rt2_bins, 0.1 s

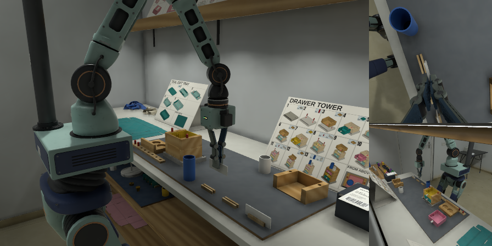R 363 -164 114, 0 -1 -100, 100 -1 0, 2. Base. Camera -213 -849 466, 53 81 -24, 83 -55 -1

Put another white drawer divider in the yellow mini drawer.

0 132 145 134 128 128 128 255 128 128 128
